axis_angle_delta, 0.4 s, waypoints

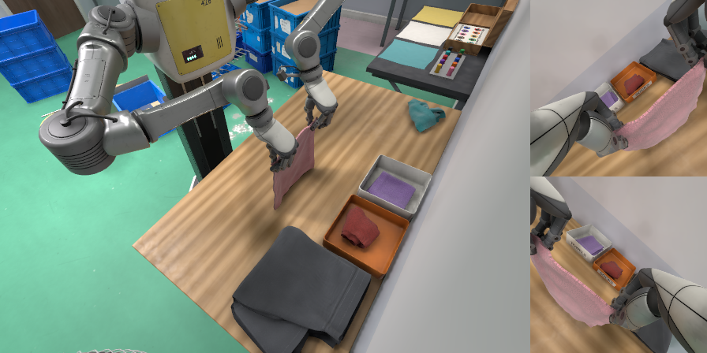R 570 -78 1046, -20 -7 -98, 92 33 -21, 0, tips 17 42 135, 27 54 136, 6 54 137, -11 51 132. L 522 117 1031, -20 -3 -98, -97 -13 20, 0, tips 17 -40 135, 24 -56 136, 6 -55 136, -11 -52 132. Base. Camera 955 -396 1601, -51 36 -78, 64 76 -7

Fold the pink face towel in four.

right position: 3.7 1.0 -1.9; rotation: 0.83 -0.51 -0.22 0.1; gripper: 0.0; thumb: 0.2 1.9 -0.7; index: -0.4 -1.1 -0.5; middle: 0.0 -0.8 -0.4
left position: 3.4 0.9 -1.7; rotation: -0.58 -0.74 0.35 0.1; thumb: 0.3 -2.1 -0.8; index: -0.3 1.3 -0.6; middle: -0.1 0.7 -0.4; ring: 0.0 0.0 0.0
base: 0.0 0.0 0.0
